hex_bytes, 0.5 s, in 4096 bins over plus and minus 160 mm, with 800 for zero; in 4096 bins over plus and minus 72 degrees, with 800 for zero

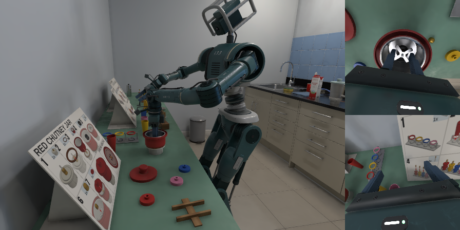R -224 259 1331, -78 57 -27, -32 1 95, 110. L -85 380 947, 0 100 0, 5 0 100, 36. Base. Camera 463, 0 27 96, 100 0 0

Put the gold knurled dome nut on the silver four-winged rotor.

80080080080080080000B8348604A4805805729AC1800800800
